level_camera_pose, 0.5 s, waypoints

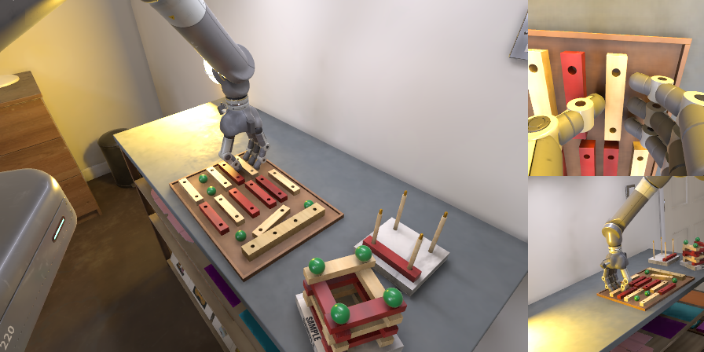R -89 498 742, 0 100 0, 81 0 58, 25, tips 0 -25 176, 30 23 178, 0 23 178, -30 23 178. Base. Camera 531, -4 60 80, 100 6 0
R478625435500600500581500558025t500500500i500500500m500500500r500500500 B500500500

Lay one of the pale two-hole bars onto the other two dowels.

R478625436500600500581500558015t500505500i500496500m500494499r500495500
